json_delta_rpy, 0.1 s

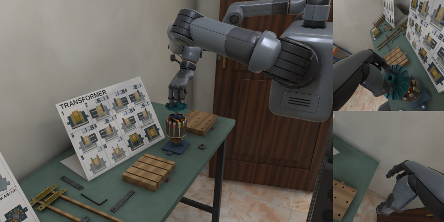R 499 -389 317, 0 0 -100, 99 -15 0, 50, tips 16 1 124, 28 91 126, 6 44 75, -13 40 66. L 498 -15 213, -1 0 -100, -3 -100 0, 10, tips 17 -27 124, 25 -63 125, 6 -45 63, -14 -43 56. Base. Camera 16 1016 704, 41 -81 -42, -89 -46 0

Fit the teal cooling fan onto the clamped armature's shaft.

{"left": {"position": {"x": -0.9, "y": 0.4, "z": -3.3}, "grip": 0.00}}
